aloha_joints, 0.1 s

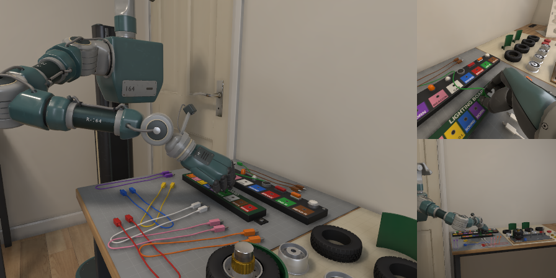R joints 63 45 -83 99 64 -31 53, 558 5 41, -12 55 -83, 96 29 5, 0, tips 17 38 124, 16 56 126, 7 45 63, -10 43 56, -22 42 51. Torso joints 639. Base. Camera 979 -445 293, -72 66 -21, 67 74 3
[1.106, 0.779, -1.452, 1.737, 1.121, -0.535, 0.922, 0.00, 0.017, 0.038, 0.124, 0.016, 0.056, 0.126, 0.007, 0.045, 0.063, -0.010, 0.043, 0.056, -0.022, 0.042, 0.051, 0.639, 0.000, 0.000, 0.000]

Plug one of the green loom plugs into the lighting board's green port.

[1.095, 0.777, -1.460, 1.727, 1.119, -0.533, 0.916, 0.00, 0.019, 0.065, 0.111, 0.022, 0.027, 0.110, 0.007, 0.045, 0.063, -0.010, 0.043, 0.056, -0.021, 0.041, 0.051, 0.638, 0.000, 0.000, 0.000]
